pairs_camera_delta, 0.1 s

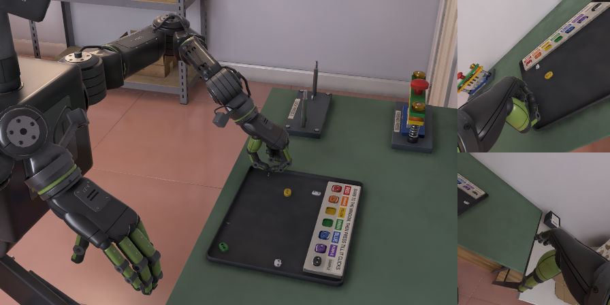R -155 154 861, 0 86 51, 94 17 -28, 96, tips 15 -12 123, 21 106 124, 4 106 125, -13 107 122, -28 104 102. L 94 44 1431, 3 86 51, -97 -11 24, 0, tips 18 -38 105, 19 -57 106, 7 -44 71, -10 -41 63, -21 -40 57. Base. Camera 789, 0 -86 -52

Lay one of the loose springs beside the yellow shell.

R: position x=+0 y=+0 z=+0 rotation rx=+0.1 ry=+0.0 rz=+0.0 | L: position x=-1 y=+2 z=-2 rotation rx=+0.0 ry=-5.5 rz=-3.6 thumb thumb_x=+0 thumb_y=+0 thumb_z=+0 index index_x=+0 index_y=+0 index_z=+0 middle middle_x=+0 middle_y=+0 middle_z=-2 ring ring_x=+0 ring_y=+0 ring_z=-2 little little_x=+0 little_y=-1 little_z=-2 | base forward=+0 left=+0 turn_left=+0.0
